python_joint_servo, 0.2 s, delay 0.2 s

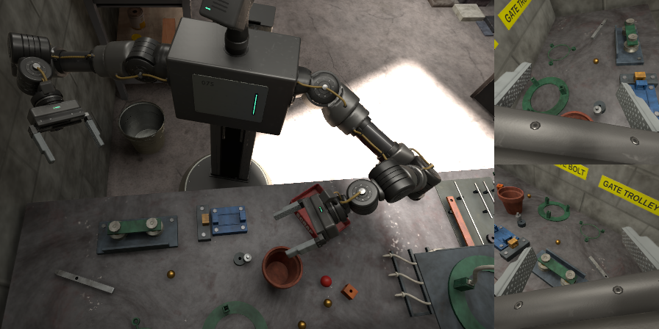R joints 2 76 50 143 -62 17 -92, 403 -334 364, 69 64 -34, 72 -56 41, 110. L joints 56 59 -26 129 -61 5 -111, 499 205 294, 45 -80 -41, -87 -28 -41, 110. Torso joints 732. Base. Camera 755 80 1080, -48 0 -88, -15 99 9
right.servo_j([0.032, 1.320, 0.871, 2.497, -1.082, 0.289, -1.608])
right.gripper.move(0.110)
left.servo_j([0.981, 1.033, -0.446, 2.256, -1.061, 0.095, -1.939])
left.gripper.move(0.110)
torso.move(0.732)
base.move(0.000, 0.000, 0.000)

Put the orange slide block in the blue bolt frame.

right.servo_j([0.032, 1.319, 0.873, 2.498, -1.084, 0.290, -1.608])
left.servo_j([0.982, 1.033, -0.446, 2.257, -1.061, 0.094, -1.937])
base.move(0.000, 0.000, 0.217)
